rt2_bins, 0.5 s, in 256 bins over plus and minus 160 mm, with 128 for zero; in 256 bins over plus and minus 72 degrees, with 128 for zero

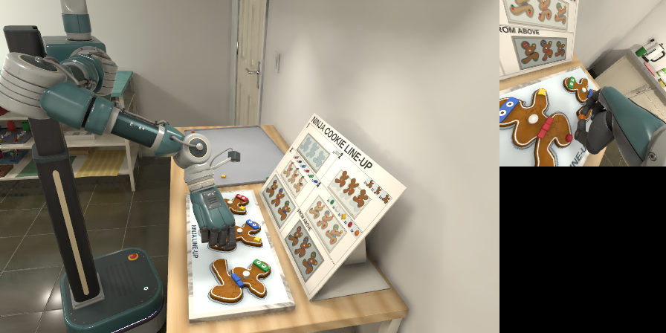R 197 -675 47, 0 1 -100, 5 -100 -1, 2, tips 18 34 106, 19 57 108, 7 44 64, -10 42 57, -22 41 52. Base. Camera -67 -1187 554, 48 74 -46, 85 -52 5

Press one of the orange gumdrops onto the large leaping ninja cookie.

0 115 111 107 128 129 123 255 128 128 128 128 128 128 128 128 128 128 128 128 128 128 128 128 128 128
